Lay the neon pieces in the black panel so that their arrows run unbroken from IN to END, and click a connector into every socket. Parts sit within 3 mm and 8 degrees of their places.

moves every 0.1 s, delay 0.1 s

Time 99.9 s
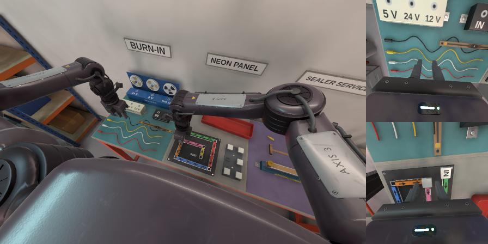C557 R500653322500600500534500594042e559552290 L417641349500600500594500467026e382550288

R533493493500518500500
R547499490500525500500
R556500487500531500500
R561500486500535500500
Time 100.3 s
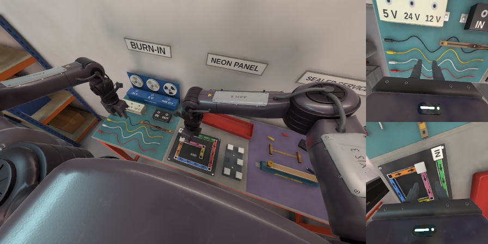C557 R513650320500600500556500583042e574551288 L417641349500600500594500467026e382550288

R562500486500536500500
R561500486500536500500
R561499486500537500500
R561499486500537500500e541498466
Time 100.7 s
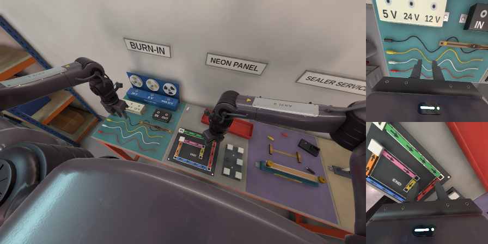C557 R540650314500600501591500541042e598553277 L417641349500600500594500467026e381550288

R562500485499536499500 Le501500502
R557500487499532500500
R550500489500528500500
R537503491500521499500
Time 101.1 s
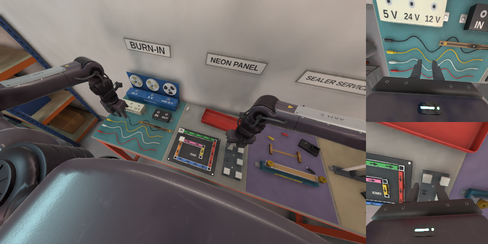C557 R566650308500600500599500488042e615552260 L417641349500600500594500467026e381550288

R521506495500511499500
R508509497500504500500
R503510498
R501508499
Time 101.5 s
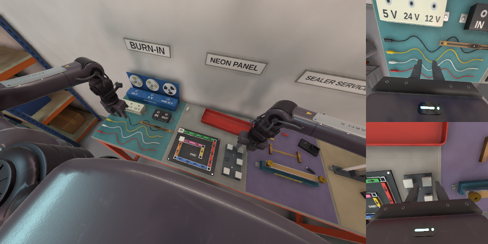C557 R577652306500600500594500467042e619553253 L416641349500600500594500467026e381550289

hold
hold
hold
R500502499
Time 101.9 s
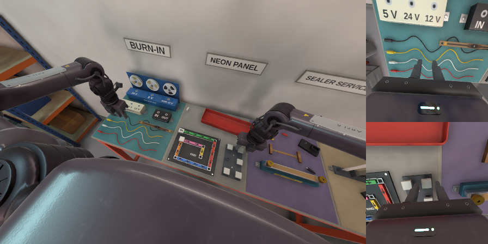C557 R577655306500600500594500467042e619554253 L417641349500600500594500467026e381550289

R500505500
R500507500
R500506499500500500475
R500503498
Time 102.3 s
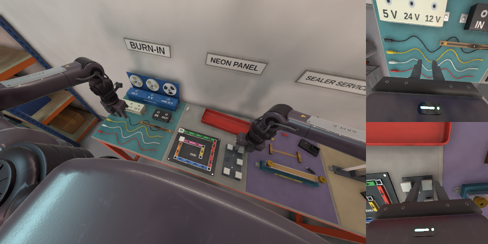C557 R577657306500600500594500467042e619555254 L417641349500600500594500467026e381550289

hold
hold
R501500499
hold
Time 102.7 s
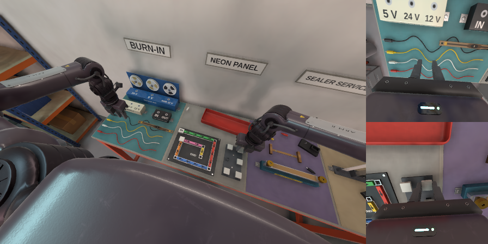C557 R577658306500600500594500467027e618556254 L417641349500600500594500467026e381550289

R501499499
R501496499
R500492499
R500484499
R500478499
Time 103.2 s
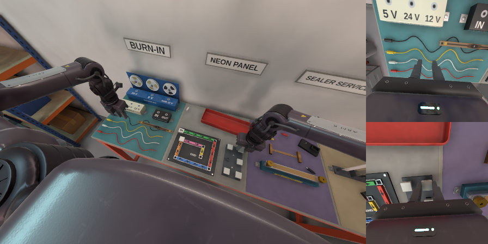C557 R577656306500600500594500467027e619555254 L417641349500600500594500467026e381550289

R497482500
R493489502
R481495508
R468498514
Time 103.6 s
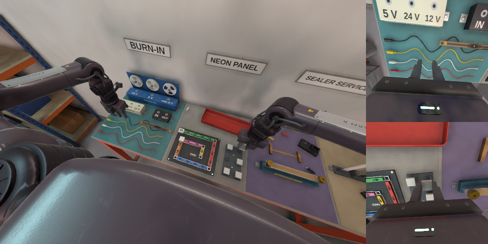C557 R575649307500600500594500467027e619552254 L416641349500600500594500467026e381550289

R456500519
R451500522
R455499520501500500500e466500534
R463499516e468491529
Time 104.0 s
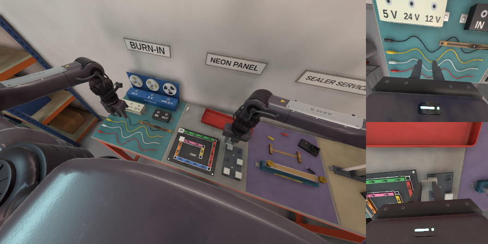C557 R558649315500600499594499467027e608554268 L417641349500600500594500467026e381550288

R477501509e479493517
R490505503
R498511500
R501515499
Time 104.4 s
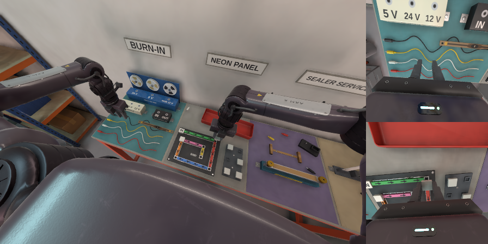C557 R547649320500600500594500467027e599552276 L417641349500600500594500467026e382550288

R501512499
R500506499
R500502499
hold
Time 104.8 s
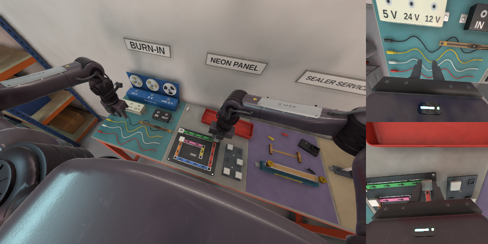C557 R546655321500600500594500467027e598555277 L417641349500600500594500467026e381550288

hold
R500503498
R500505497
R500505498
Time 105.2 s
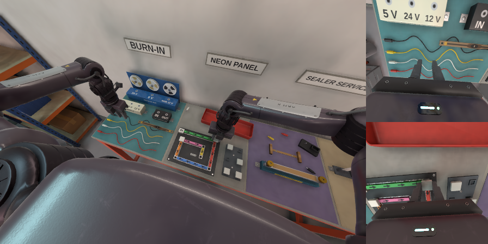C557 R546655321500600500594500467027e597555277 L417641349500600500594500467026e381550288

R501504499
hold
R501501498
hold
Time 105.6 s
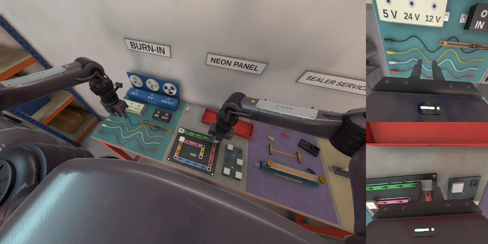C557 R546657320500600501594500467027e597556277 L417641349500600500594500467026e382550288

hold
R500504498
R500507498
R501512498
R501515498
R501513498
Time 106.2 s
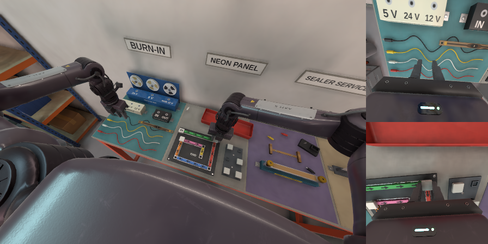C557 R546658321500600501594500467027e597557278 L417641350500600500594500467026e382550289

R501511498
R501505498
R501500498
R501499497
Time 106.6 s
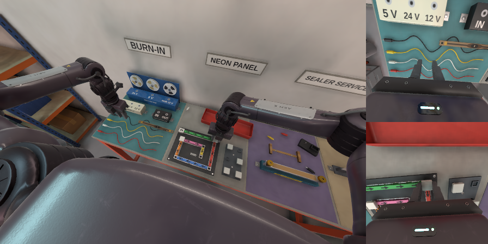C557 R546658321500600500594500467027e597557278 L417641350500600500594500467026e382550290

R501499498500500500500
hold
hold
R500499498500500500511
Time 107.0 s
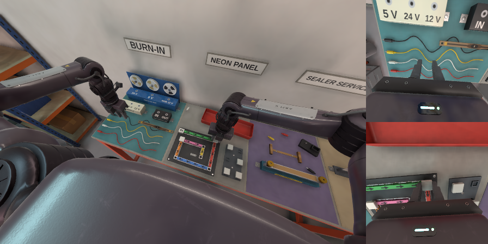C557 R546657321500600500594500467027e597557277 L417641349500600500594500467026e382550288

hold
hold
hold
hold
hold
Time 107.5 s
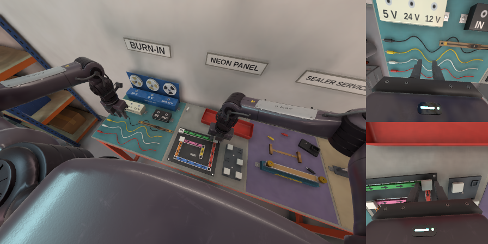C557 R546658320500600500594500467038e597557277 L417641349500600500594500467026e381550288

R501499499
R501496499
R501492499500500500504
R504490497
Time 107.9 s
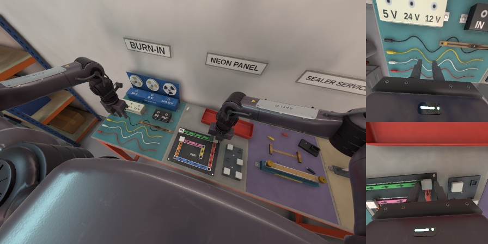C557 R546656320500600500594500467038e597556277 L417641349500600500594500467026e381550288

R509491494
R519495488
R529498483
R534499480e524494479
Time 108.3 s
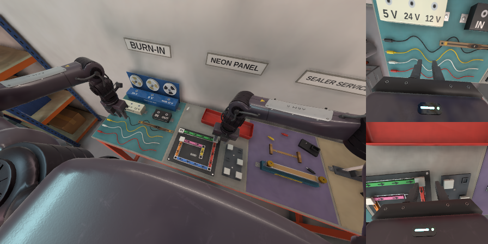C557 R552654317500600500594500467042e602554274 L417641349500600500594500467026e382550288

R533500481e521494480
R522500487
R511500493
R504502497
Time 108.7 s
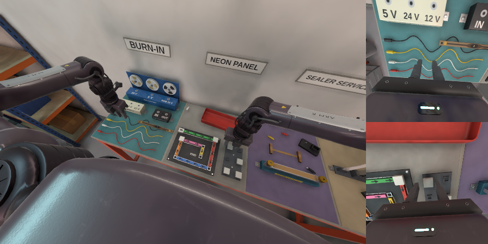C557 R563653311500600500594500467042e611552265 L416640349500600500594500467026e381550289

R501504498
hold
R501500499
R501500499
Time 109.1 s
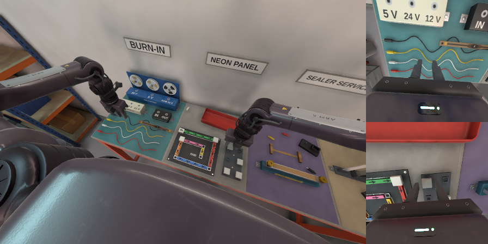C557 R564654310500600500594500467042e612552264 L417640349500600500594500467026e381550288

hold
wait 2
R500502499
R501505499
R501506499
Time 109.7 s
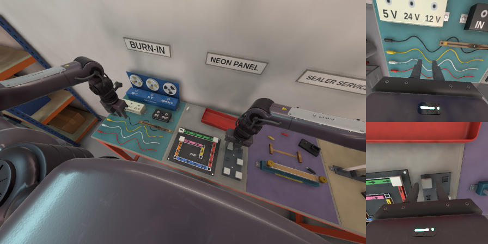C557 R564655310500600500594500467042e612552264 L417640349500600500594500467026e381550288

R500506499500500501475
hold
hold
hold
